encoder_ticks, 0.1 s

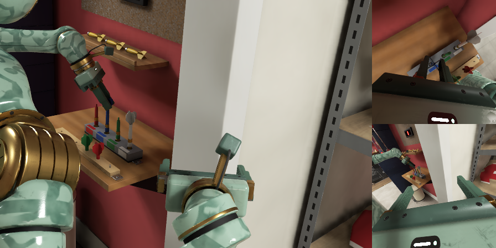R joints -10 38 59 142 -86 81 -54, 366 -303 264, 63 76 -17, 77 -64 0, 110. L joints 91 74 -76 106 -106 69 -31, 567 328 124, 41 -37 -83, -68 -73 -1, 25. Torso joints 204. Base. Camera -90 -760 616, 61 69 -39, 77 -63 9
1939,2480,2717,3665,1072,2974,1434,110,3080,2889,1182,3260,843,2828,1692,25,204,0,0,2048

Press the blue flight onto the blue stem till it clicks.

1940,2481,2717,3665,1072,2974,1436,110,3081,2888,1181,3260,841,2835,1691,38,204,0,0,2048
